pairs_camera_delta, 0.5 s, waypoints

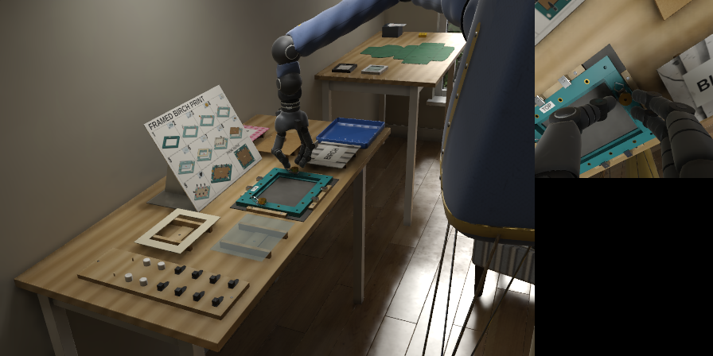R 85 -54 1777, 7 91 42, 90 -24 37, 24, tips 0 -24 176, 15 22 178, -15 23 178. Base. Camera 773, -6 -90 -43

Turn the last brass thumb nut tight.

position x=+0 y=-1 z=-3 rotation rx=-0.8 ry=-13.1 rz=-5.9 thumb thumb_x=+0 thumb_y=+0 thumb_z=+0 index index_x=+0 index_y=+0 index_z=+0 middle middle_x=+0 middle_y=+0 middle_z=+0 | base forward=+0 left=+0 turn_left=+0.0
